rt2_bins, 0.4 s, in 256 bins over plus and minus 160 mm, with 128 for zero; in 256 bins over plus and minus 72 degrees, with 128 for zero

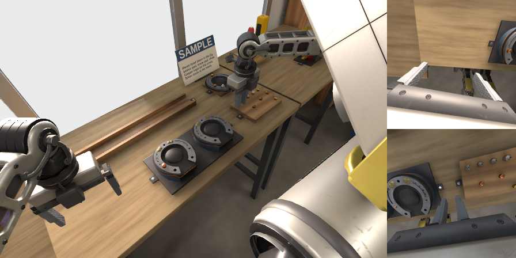R 473 -202 101, 0 0 -100, 12 -99 0, 20. L 361 343 167, -1 0 -100, -3 -100 0, 110. Base. Camera 62 246 582, 60 -35 -72, -56 -83 -6

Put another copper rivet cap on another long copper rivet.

0 137 64 116 128 128 128 209 128 128 128 128 128 128 0 128 128 128
